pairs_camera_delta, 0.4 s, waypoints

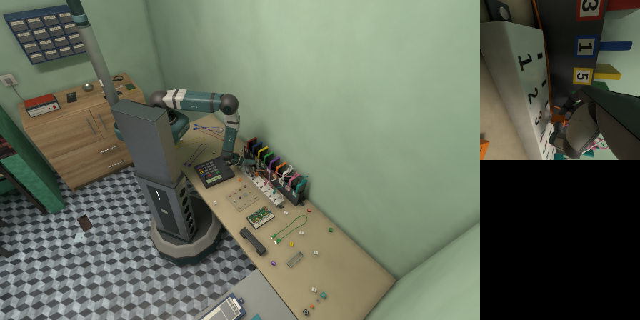R 108 97 1562, 49 87 11, 80 -49 34, 4, tips 17 34 106, 19 60 108, 6 45 63. Base. Camera 1249, 1 -69 -73

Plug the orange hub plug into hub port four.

position x=+3 y=+2 z=-1 rotation rx=-5.3 ry=+1.3 rz=-4.9 grip=-4 thumb thumb_x=+2 thumb_y=+9 thumb_z=-4 index index_x=+1 index_y=-9 index_z=-5 middle middle_x=+0 middle_y=+0 middle_z=-1 | base forward=+0 left=+0 turn_left=+0.0
